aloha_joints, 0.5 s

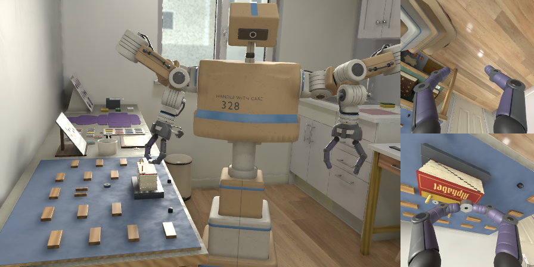R joints 124 31 -127 134 -75 -4 146, 343 -318 120, 21 -26 -94, 76 64 -1, 19, tips 0 -20 130, 0 16 131. L joints 126 46 -121 120 -74 17 40, 344 317 150, 0 0 -100, 51 86 0, 68, tips 0 43 146, 0 -42 147. Torso joints 491. Base. Camera 1571 -21 518, -97 -10 -22, -11 99 3
[2.203, 0.807, -2.113, 2.102, -1.293, 0.305, 0.696, 0.54, 0.000, 0.043, 0.146, 0.000, -0.042, 0.147, 2.157, 0.532, -2.210, 2.340, -1.304, -0.061, 2.547, 0.15, 0.000, -0.020, 0.130, 0.000, 0.016, 0.131, 0.491, 0.000, 0.000, 0.000]

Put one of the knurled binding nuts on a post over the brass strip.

[2.203, 0.807, -2.112, 2.102, -1.293, 0.305, 0.696, 0.54, 0.000, 0.042, 0.146, 0.000, -0.043, 0.147, 2.160, 0.577, -2.227, 2.297, -1.304, -0.067, 2.461, 0.03, 0.000, -0.017, 0.129, 0.000, 0.012, 0.129, 0.491, 0.000, 0.000, 0.000]
